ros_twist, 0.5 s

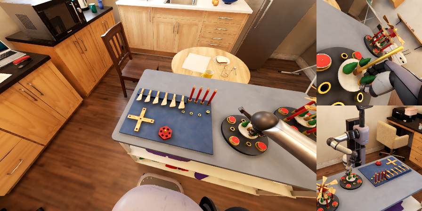R 440 -389 82, 1 -2 -100, 37 -93 2, 17, tips 12 24 104, 20 54 105, 5 53 106, -9 36 46. Base. Camera 122 14 607, 58 14 -81, 23 -97 0

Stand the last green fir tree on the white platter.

twist: {linear: {x: 0.000, y: 0.000, z: -0.011}, angular: {x: 0.00, y: 0.00, z: 0.00}}
gripper: {position: 0.002}
thumb: {thumb_x: 0.000, thumb_y: 0.000, thumb_z: 0.000}
index: {index_x: 0.000, index_y: 0.000, index_z: 0.000}
middle: {middle_x: 0.000, middle_y: 0.000, middle_z: 0.000}
ring: {ring_x: 0.000, ring_y: 0.000, ring_z: 0.000}
cmd_vel: {linear: {x: 0.000, y: 0.000}, angular: {z: 0.000}}
